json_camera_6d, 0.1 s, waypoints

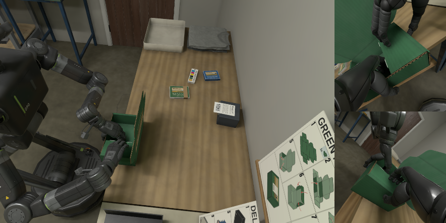R -225 196 1039, 16 26 95, 8 -97 25, 50, tips 15 17 124, 21 83 125, 4 82 125, -12 81 122, -27 83 109. L -276 153 1144, -10 61 78, -99 -14 -2, 63, tips 15 -7 124, 21 -86 125, 4 -84 125, -12 -80 121, -28 -82 109. Base. Camera 1822, 4 -62 -78
{"right": {"position": [-0.225, 0.196, 1.039], "rotation": [-0.984, -0.033, 0.177, 0.077, -0.966, 0.247], "gripper": 0.050, "thumb": [0.015, 0.017, 0.124], "index": [0.021, 0.083, 0.125], "middle": [0.004, 0.082, 0.125], "ring": [-0.012, 0.081, 0.122], "little": [-0.027, 0.083, 0.109]}, "left": {"position": [-0.276, 0.153, 1.144], "rotation": [-0.102, 0.776, -0.623, -0.989, -0.145, -0.019], "gripper": 0.063, "thumb": [0.015, -0.007, 0.124], "index": [0.021, -0.086, 0.125], "middle": [0.004, -0.084, 0.125], "ring": [-0.012, -0.080, 0.121], "little": [-0.028, -0.082, 0.109]}, "base": [0.000, 0.000, 0.000]}

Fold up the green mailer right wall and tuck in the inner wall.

{"right": {"position": [-0.225, 0.205, 1.054], "rotation": [-0.984, -0.011, 0.177, 0.080, -0.916, 0.394], "gripper": 0.021, "thumb": [0.016, 0.031, 0.122], "index": [0.020, 0.071, 0.124], "middle": [0.004, 0.073, 0.124], "ring": [-0.012, 0.074, 0.122], "little": [-0.027, 0.075, 0.109]}, "left": {"position": [-0.278, 0.157, 1.150], "rotation": [-0.100, 0.779, -0.619, -0.988, -0.153, -0.034], "gripper": 0.060, "thumb": [0.015, -0.009, 0.124], "index": [0.021, -0.085, 0.125], "middle": [0.004, -0.084, 0.125], "ring": [-0.012, -0.080, 0.121], "little": [-0.028, -0.083, 0.109]}, "base": [0.000, 0.000, 0.000]}
